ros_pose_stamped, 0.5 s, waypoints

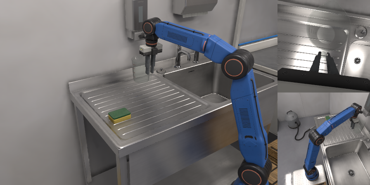R 504 -706 989, 0 -9 -100, -100 0 0, 22. Camera 1291 434 1550, -47 -76 -45, -85 53 -1
pose: {position: {x: 0.5038, y: -0.7064, z: 0.9894}, orientation: {x: 0.707, y: -0.705, z: 0.031, w: 0.032}}
gripper: {position: 0.0218}

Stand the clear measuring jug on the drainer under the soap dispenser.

pose: {position: {x: 0.5036, y: -0.7061, z: 0.9880}, orientation: {x: 0.707, y: -0.706, z: 0.035, w: 0.030}}
gripper: {position: 0.0598}
